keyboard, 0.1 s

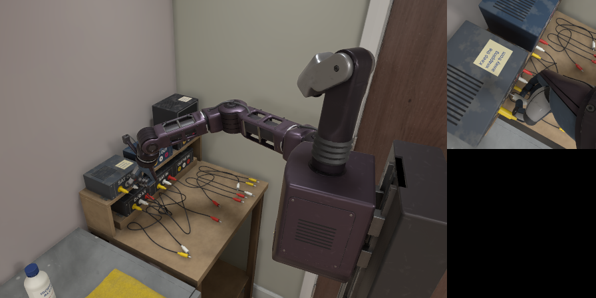R -277 660 838, -57 74 -36, 37 62 70, 1, tips 15 29 90, 15 47 92, 6 38 53, -8 36 47, -18 35 42. Base. Camera 1619, 1 51 86, 100 -3 0

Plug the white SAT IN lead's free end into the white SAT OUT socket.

> a2 e1 x1 thumb -1 2 -1 index 0 -1 -1
